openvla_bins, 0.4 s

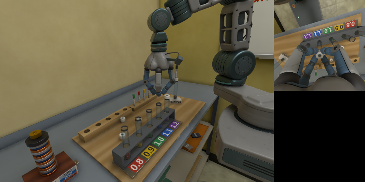R 91 -1 574, 6 93 36, -98 -1 19, 17, tips 0 -17 156, 18 0 156, 0 19 157, -18 0 157. Base. Camera 424, -6 -93 -36

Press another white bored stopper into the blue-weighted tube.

129 153 138 128 128 128 4 128 128 128 128 128 128 128 128 128 128 128 128 128 128 128
